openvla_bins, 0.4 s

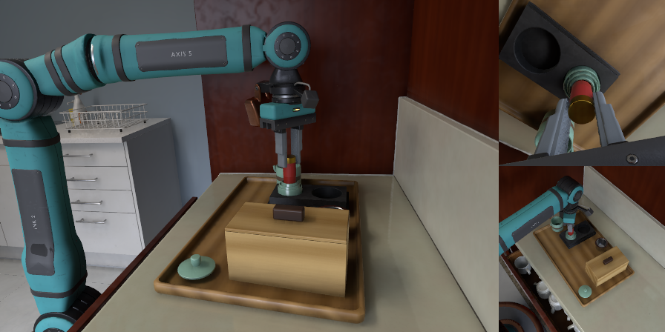R 84 -14 700, 6 95 30, -82 22 -53, 26. Camera 311, -6 -95 -30

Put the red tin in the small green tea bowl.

129 145 133 128 128 128 49
